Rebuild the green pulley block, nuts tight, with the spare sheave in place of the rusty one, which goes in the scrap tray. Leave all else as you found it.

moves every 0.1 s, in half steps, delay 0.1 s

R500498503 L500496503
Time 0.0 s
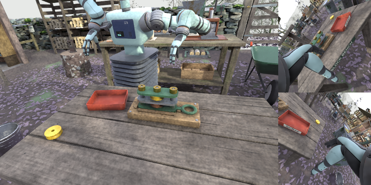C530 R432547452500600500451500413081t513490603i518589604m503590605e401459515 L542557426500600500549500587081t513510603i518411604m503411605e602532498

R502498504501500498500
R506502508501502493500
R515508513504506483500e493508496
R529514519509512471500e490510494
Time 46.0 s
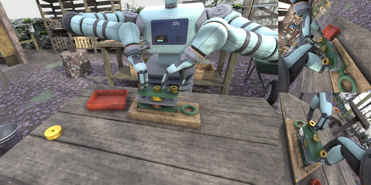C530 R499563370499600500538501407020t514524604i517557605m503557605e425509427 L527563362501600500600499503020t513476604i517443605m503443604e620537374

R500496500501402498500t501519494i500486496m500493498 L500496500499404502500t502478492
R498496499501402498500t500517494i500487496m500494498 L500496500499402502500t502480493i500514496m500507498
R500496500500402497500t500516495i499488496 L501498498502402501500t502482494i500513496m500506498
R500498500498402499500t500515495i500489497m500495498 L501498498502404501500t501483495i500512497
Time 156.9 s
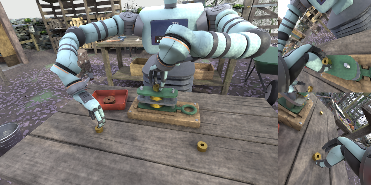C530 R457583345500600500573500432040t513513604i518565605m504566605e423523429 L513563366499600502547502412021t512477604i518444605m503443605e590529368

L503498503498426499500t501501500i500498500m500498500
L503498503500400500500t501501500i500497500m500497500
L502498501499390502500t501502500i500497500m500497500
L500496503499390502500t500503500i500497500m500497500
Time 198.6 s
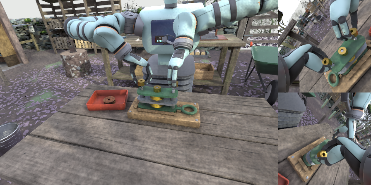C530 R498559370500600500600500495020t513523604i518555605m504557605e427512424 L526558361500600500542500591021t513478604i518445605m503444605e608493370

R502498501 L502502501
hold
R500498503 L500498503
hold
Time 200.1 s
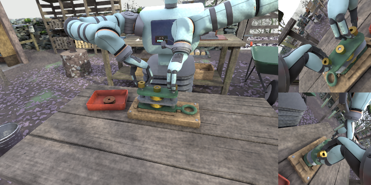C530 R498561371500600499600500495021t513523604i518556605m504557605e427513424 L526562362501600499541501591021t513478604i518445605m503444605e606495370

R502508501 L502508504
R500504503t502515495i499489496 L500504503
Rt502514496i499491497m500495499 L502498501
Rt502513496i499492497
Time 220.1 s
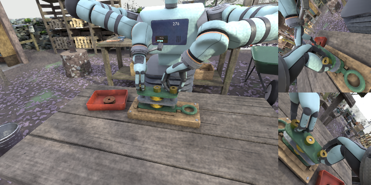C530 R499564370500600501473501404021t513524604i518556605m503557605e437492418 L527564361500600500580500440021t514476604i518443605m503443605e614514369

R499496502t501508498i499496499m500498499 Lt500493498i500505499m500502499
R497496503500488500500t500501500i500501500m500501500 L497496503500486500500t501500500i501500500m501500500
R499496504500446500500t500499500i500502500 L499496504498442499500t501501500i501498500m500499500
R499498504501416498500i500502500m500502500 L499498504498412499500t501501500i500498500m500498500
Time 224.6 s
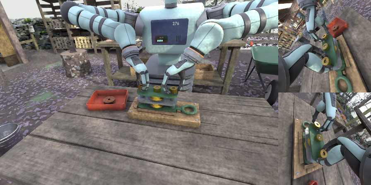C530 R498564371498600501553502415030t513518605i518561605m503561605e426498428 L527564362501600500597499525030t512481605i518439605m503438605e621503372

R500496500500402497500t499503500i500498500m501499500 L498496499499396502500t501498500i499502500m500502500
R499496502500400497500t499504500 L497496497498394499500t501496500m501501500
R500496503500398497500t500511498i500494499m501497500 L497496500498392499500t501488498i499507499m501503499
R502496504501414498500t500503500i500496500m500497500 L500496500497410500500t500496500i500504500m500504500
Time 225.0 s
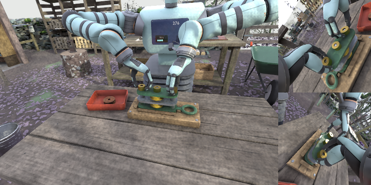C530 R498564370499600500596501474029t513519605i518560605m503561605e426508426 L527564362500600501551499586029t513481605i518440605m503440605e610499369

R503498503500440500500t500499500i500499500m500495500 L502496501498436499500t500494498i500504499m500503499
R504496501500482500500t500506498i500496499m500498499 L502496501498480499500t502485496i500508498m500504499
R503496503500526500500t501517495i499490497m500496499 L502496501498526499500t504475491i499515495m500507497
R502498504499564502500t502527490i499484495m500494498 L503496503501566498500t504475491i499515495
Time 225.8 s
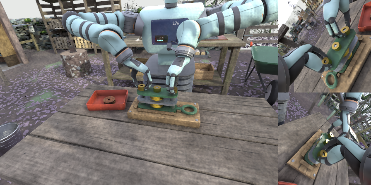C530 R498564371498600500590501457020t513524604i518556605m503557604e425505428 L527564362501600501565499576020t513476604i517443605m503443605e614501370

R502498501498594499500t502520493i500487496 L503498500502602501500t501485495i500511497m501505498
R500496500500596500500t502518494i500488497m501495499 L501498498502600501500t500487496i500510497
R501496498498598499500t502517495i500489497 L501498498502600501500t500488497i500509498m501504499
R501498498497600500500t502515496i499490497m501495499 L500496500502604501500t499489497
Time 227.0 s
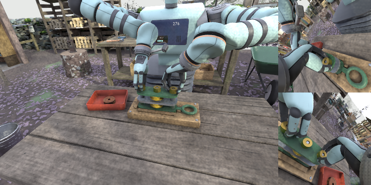C530 R499564370499600500468500405024t513521605i518557605m504558605e441492416 L527564361500600500577500436023t513478605i518442605m504442605e612515368

R499498504500400500500t499498500i500503500m500503500 L499496502500394500500t500502500i500497500m500497500
R499498504500400500500t499497500i500503500 L500496503499396502500t500503500i500497500m500497500
R499496502500404497500 L500496503500402503500t500503500m500499500
R497496500500408497500t500497500 L499496504500406503500t500503500i499500500
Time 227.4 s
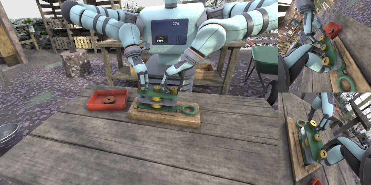C530 R499564371498600501540502408029t512520605i518560605m504561605e428498426 L527564361502600499599498510029t513480605i518439606m504439605e621503372

R500496497500408497500e486544504 L499498502499404502500
R501496498500408497500t501502500i499499500m500499500 L498496499499400502500t499498500i500502500m500502500
R499496502500404497500t501504500 L497496497500396500500t500496500i500502500m500501500
R500496503500400497500t501511498i499494499m500497499 L498496499498394499500t500489498i500506499m500503499
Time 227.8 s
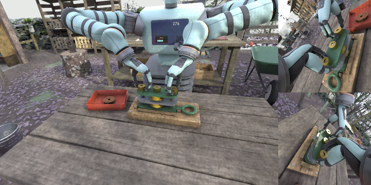C530 R498564370498600500590502456031t512517605i518561605m504561605e425505428 L527565362500600501567499574031t513482605i518439605m504439605e614498370

R503496503500414497500t500504500i500497500m500497500 L500496500498410499500t500497500i500504500m500504500
R503496503500440500500t500499500i500496500m500496500 L502494501498436499500t500496499i500503499m500502500
R503496503500482500500t499500500i500501500m500501500 L502494501498480499500t502487496i500507498m500503499
R503498503500526500500t500512497i500494499m500498499 L502496501498526499500t503477492i499514496m500506498
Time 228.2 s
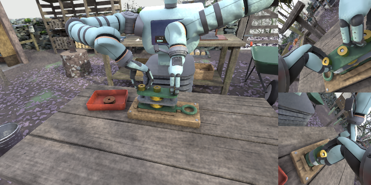C530 R498564370500600500599500517024t513522605i518558605m504558605e431514420 L527564361499600500508500600024t512479604i518442605m504442605e597492370

R503498503500564503500t502522493i500488496m500495498 L503498503500566500500t504474490i499515495m500507497e562530498
R502498501500590503500t503526490i499484495m500492498 L502498501500594500500i499516495m500507498
R502498501499596502500i499485495m500493498 L503498500500604500500
R503496500498594499500t503524491i499484495m500492498 L504498501500602500500t502476491
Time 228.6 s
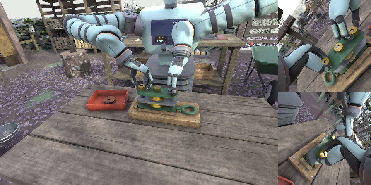C530 R498564371499600501597501475020t512524604i518557605m504558604e426509426 L527564362500600500549500587020t513476604i518444605m503444604e608496370

R502496501498592499500 L503498500500600500500t502478492i499515495
R502498501500590500500t503523491i499485495m500493498 L503498500500598500500t501481494i499513496m501506498
R503496500498592499500t503519493i499488496m500494498 L501498498502598501500t500484495i500511497m501505499e514540499
R501496498498598499500t502516495i499490497m500495498 L501498498502602501500t500486496i500511497m501504499
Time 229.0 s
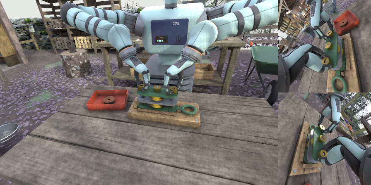C530 R498564371499600501558501418020t512525604i518557605m503557605e426499428 L527564362502600500595499530020t513476604i517443605m503443605e620500372

R501496498498604499500t502515495 L500498500500608503500t499486496i500510497
R501496498500606500500t502514496m501496499e572468443 L500498500502612501500t499487496
R498496499499596502500t502513496i499491498 L500498500502602501500i499509498
R498496499499574502500t502514496 L499496502502580501500
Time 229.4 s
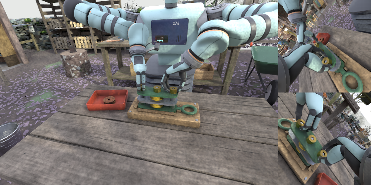C530 R499564370500600501485501401021t513524604i518557605m503557605e436494419 L527564361501600499588499452021t513476604i518443605m503443605e615512369

R499496502499542502500t501509498i499495499m500498499 L500496503502544501500t500492498i500506499m500502499
R499496502500496500500t500502500i500499500m499500500 L497498503500496500500t500499500i500501500m500501500
R500496503501456498500t499500500i500501500m499501500 L497498503500452500500t500501500i500499500m500499500
R499496504501424498500t500499500i500502500m500502500 L499498504498418499500t500501500i500498500
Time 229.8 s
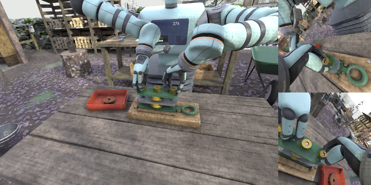C530 R499564370500600500456500410022t513522605i518556605m503557605e444490414 L527564361500600500568500427022t512477604i518443605m503443605e609515368

R499498504500404500500i500503500m500503500e426540550 L500498503498398499500t501501500i500498500m500498500
R497498503500398500500t499498500i500503500m500503500 L499496502499394502500t501502500i500498500m500497500
R497498503500400500500t499497500i500503500 L499496502499398502500t501503500i500497500m500497500
R497498503501404498500t500496500m500501500 L500496503500402500500m500498500
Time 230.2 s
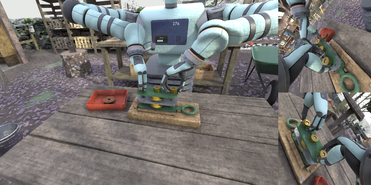C530 R499564370499600501521501402026t513521605i518560605m503560605e430497424 L527565361501600500599499489026t513479604i518440605m503440605e620508371

R499498502500408497500i500501500 L500496503502404501500t500503500i500500499
R500496500500410497500t500498500 L499496502499402502500
R500494497500408497500t500502500i500499500m501499500 L497496500499402502500t500499500i500501500m500501500
R500496500500404497500m501500500 L498496499499398502500
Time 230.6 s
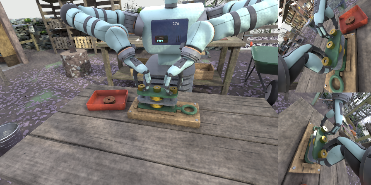C530 R498564371498600501580502439031t513518605i518562605m503561605e425501428 L527565362501600501581498559030t513482604i518439605m503439605e617500371

R500498503500400497500t500510498i499495499m500498499 L498498499497392500500t501491499i499504500m500503500e403460491
R500496503501412498500t500503500i500497500m500497500 L500496500497408497500t500498500i500502500m500503500
R503496503500436500500t500503500i500496500m500496500 L500494500497432497500t500497500i500504500m500505500
R503496503500464500500t500498501i500501501 L502496501498460499500t500495499m500501499
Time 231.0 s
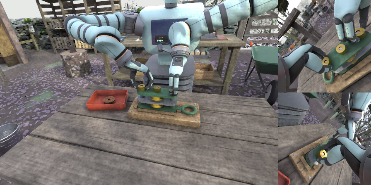C530 R498564370500600500600500506024t513523604i518559605m503559604e429511422 L527565361500600500519500598025t513479604i518441605m503441605e600493370

R503498503500486500500t500505499i500498500m501500500 L502496501500484500500t502485496i499509498m500504499
Rt501516495i499491498m500497499 Lt503476491i499514495m500506497
Rt502525491i499485495m500494498 Lt503475491i499515495
Lt504475491i499516495m500507498
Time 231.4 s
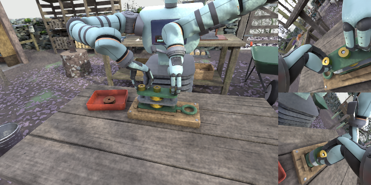C530 R498564370500600500597500523023t514522604i518557605m504558605e432513419 L527564361500600500501500600021t512477604i518443605m503444604e594490370

R503496503500516500500i500486495m500492497 L502496501500514500500
R503496503499536502500i500487496 L502496501500538500500t504476491
R502496501499564502500t501518494i500490497m500494498 L502496501500568500500t503479493i500514496m501505498
R503496500500588500500t501513496i499493498m500496499e470460535 L502498501500592500500t502482494i501512496m501504498
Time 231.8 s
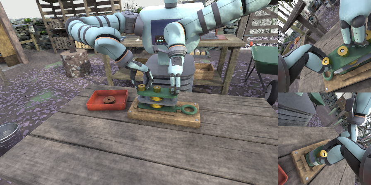C530 R498564371500600500599500510020t513524604i518556605m503557605e430512421 L527564362500600500515500599020t512477604i517443605m503445604e598492370

R502498501500596500500t501514496i499492498 L502498501500602500500t502484495i501510497m501503499
R502498501500596500500t501516496 L502498501500602500500t502486496i500509497
R502498501498594499500t501517495i499490497m501495498 L503498503500600500500m500503499
R502498501498590499500 L503498503502598501500
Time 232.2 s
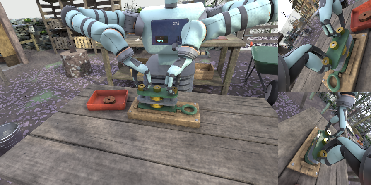C530 R498564371499600501583501444021t513523604i518556605m503557605e425500428 L527565362501600500577499564021t512477604i518443605m503444605e616500371

R500498500500590500500t501515496i499491498 L502498501502596501500t501486496i500511497m500504499e516534500
R500496500500598500500t502514496i499492498 L500498500500602500500t501484495i500514496m501506498
R500496500498604499500i499491498 L500498503500608500500t501482494i500515496
R498498499497604500500t502513496 L500498503502610501500
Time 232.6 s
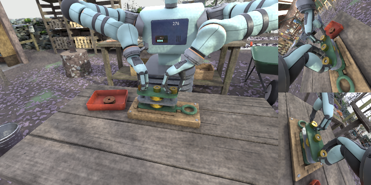C530 R499564371499600501526501403021t513524604i518557605m504558605e430495425 L527565361501600500600499494021t513476604i518442605m503444605e620507371

R498496499497596500500 L500496503502604501500i499514496m500506498
R500496500499576502500 L500496503500582500500t501483495i498513496
R499496502499546502500t500509498i500495499m500497500 L499496504500548500500t501489497i499509498m500504499
R499496502500504500500t500503500i500499500m500499500 L499496504500500500500t500497500i500502500m500501500
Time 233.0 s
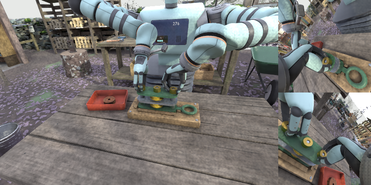C530 R499564370500600500458500409021t514523604i518556605m504557604e445489415 L527565361500600500569500428020t512476604i519443605m503443605e609516368

R497496503500464500500t501500500i500501500m500501500 L499496504498456499500t500501500i501499500m501499500
R499498504500432500500t500499500i500502500m500502500e436534532 L499498504498420499500i501498500m501498500
R499498504501414498500i500503500m500503500 L500498503498398499500t501501500i500498500m500498500
R499498504501408498500t499498500i500503500m500503500 L500498503498394499500t501501500i500497500m500497500
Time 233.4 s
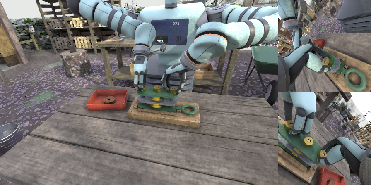C530 R499564370499600500477500403024t515522605i518558605m504558605e439491417 L527565361501600500585499448024t511479604i519441605m504442605e614514369

R497496503498408499500t499497500i500503500m500503500e446524546 L500496503499396502500t501502500i500497500
R499496502498412499500t499496500m500501500 L499496504500400503500
R499498502500416497500i500501500 L499498504500404503500t500503500i500499500
R500496500500416497500 L499496502499402502500t500503500i499500500
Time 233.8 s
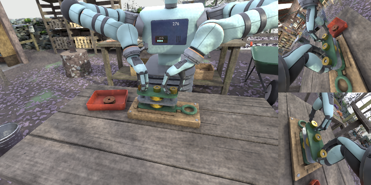C530 R498564371499600501544501410030t514519605i518561605m504561605e428496427 L527565362501600500597499524028t512480604i519438605m504439605e621503372

R500494500498412499500t499503500i500498500e489544501 L497496500499398502500t500499500i498501500m500501500
R500496500498410499500t499504499 L498496499499394502500m499500500
R499498502500408497500t500511498i500494499m500498500 L498496499500392500500t501491498i499506499m500502499e403462491
R500496503500420497500t500504500i500497500 L499496502498408499500t500498500i500503500m500503500
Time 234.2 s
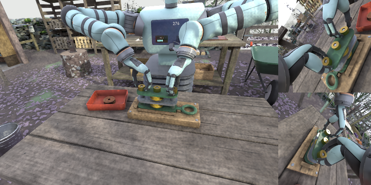C530 R498564370498600500590501456029t513519605i518560605m504561605e425504428 L527565361500600501553500585029t512481604i518439605m504439605e610498370

R502496504500442497500t500499500i500496500m500496500 L500496500497432497500t500501500i500505500m500504500
R503496503500480500500t499499500i500499500m500498500 L502496501498474499500m500504501
R504496501500520500500t500510497i499494498m500498499 L503496503500522500500t502493499i500503499m500501500
R503498503499554502500t502521493i499487496m500495498 L502498504501562498500t503482495i500509497m500503498
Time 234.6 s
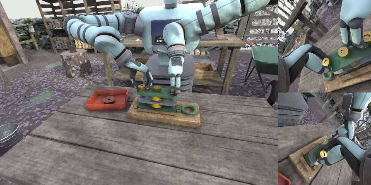C530 R498564370500600500600500496025t513521604i518558606m504558605e428511423 L527565361500600499507501600025t511481604i517443605m503443605e596492370

R502498501499580502500t503526490i499484494m500493497 L502498504501592498500t503474491i500515495m500505497
R502496501500590500500i499484495 L503498503500604500500m500506497
R503496500500590500500i499483495m500493498 L504498501500606500500t501477492i499517495m501508498
R502498501500586500500 L503498500500604500500t501477492i499517494m501508497
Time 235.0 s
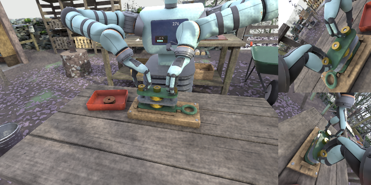C530 R498565371499600500584501445020t513524604i518557605m503557604e425502428 L527565362501600500564499577020t513476603i518444605m503443604e613500370

R502496501498582499500t502523492i499484495 L503498500502598501500t501478492
R501496498498584499500t502520493i499485495m501494498 L501498498502596501500t501482494i499513496m500507498e516534500
R501496498500590500500t502518494i499487496 L501498498502602501500t500484495i498512496m500506498
R501498498500594500500t502515495i499489497m501495499 L501498498502608501500t500485496i498510497
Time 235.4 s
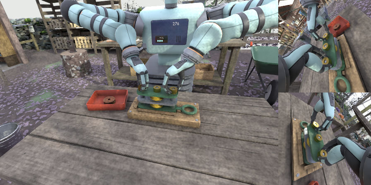C530 R498564371500600500534500406020t513525604i518557605m503557604e428496426 L527565362502600499599499512020t513476604i519444605m503443604e621504371

R498498499498594499500t501514496i499490497m500496499e571468450 L500498500502610501500t499487496m501505498
R498496499500586500500t501513496 L500496500502602501500m501505499
R500496500500568500500m500497499 L499496502502580501500t499488497
R499496502499538502500t500509498i500495499m500498500 L499496502502546501500t499493498i500507498m500503499
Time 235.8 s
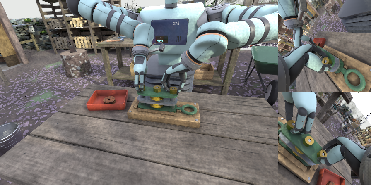C530 R499565370500600500467500406021t513523604i518557605m503557605e442490416 L528565361500600499577499437020t513476604i518443605m503443605e612515368

R497496503499498502500t501502500i500499500m501500500 L497496503500498500500t500499500i500501500m500501500
R497496503500460500500t501500500i500501500m500501500 L497498503500456500500t500501500i500499500m500499500
R500498503501430498500t500499500i500502500m500502500 L499498502501426498500t501501500i500498500m500499500
R499498504501412498500t499499500i500503500m500503500 L499498502500408500500t501502500i500498500m500498500
